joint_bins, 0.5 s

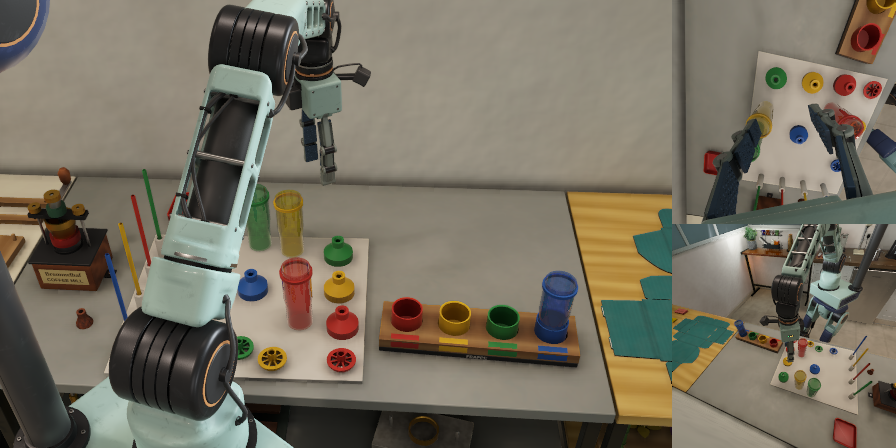R joints -21 44 12 70 -9 67 59, 569 281 263, 0 0 -100, -44 -90 0, 70. Torso joints 423. Base. Camera -258 -501 1058, 57 52 -64, 65 -76 -3

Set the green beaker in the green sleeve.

87 160 123 87 129 137 178 129 129 128 128 128
